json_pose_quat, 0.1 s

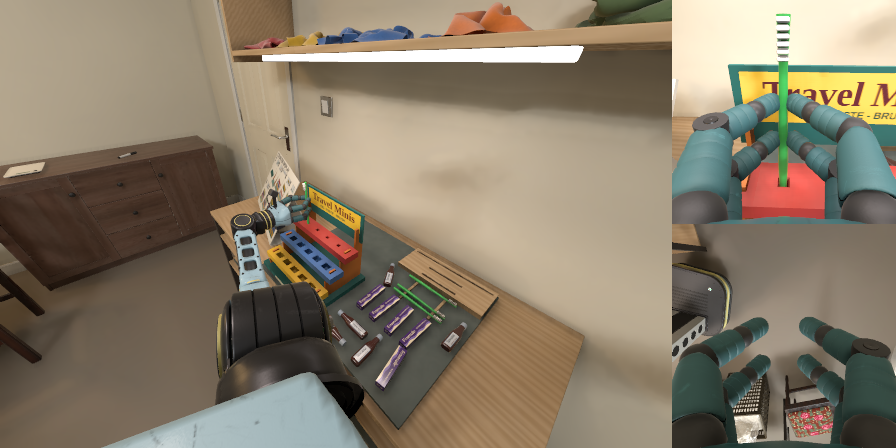R 364 -526 316, 1 -2 -100, 28 -96 2, 24, tips 19 -20 131, 19 20 131, -19 20 131, -19 -20 131. L 229 793 243, 93 37 0, 37 -93 0, 2, tips 19 8 130, 19 -10 131, -19 -10 130, -19 9 130. Base. Head 70 34. Camera 81 84 647, 28 78 -56, 94 -34 0
{"right": {"position": [0.364, -0.526, 0.316], "rotation": [0.009, 0.990, 0.139, 0.005], "gripper": 0.024, "thumb": [0.019, -0.020, 0.131], "index": [0.019, 0.020, 0.131], "middle": [-0.019, 0.020, 0.131], "ring": [-0.019, -0.020, 0.131]}, "left": {"position": [0.229, 0.793, 0.243], "rotation": [0.135, -0.695, -0.133, -0.693], "gripper": 0.002, "thumb": [0.019, 0.008, 0.130], "index": [0.019, -0.010, 0.131], "middle": [-0.019, -0.010, 0.130], "ring": [-0.019, 0.009, 0.130]}, "base": [0.000, 0.000, 0.000], "head": [1.225, 0.595]}

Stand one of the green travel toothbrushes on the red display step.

{"right": {"ring": [-0.019, -0.021, 0.131]}, "left": {"position": [0.228, 0.792, 0.237], "rotation": [0.135, -0.696, -0.133, -0.693], "gripper": 0.000, "thumb": [0.019, -0.014, 0.118], "index": [0.019, 0.026, 0.105], "middle": [-0.019, 0.024, 0.106], "ring": [-0.019, -0.024, 0.107]}}
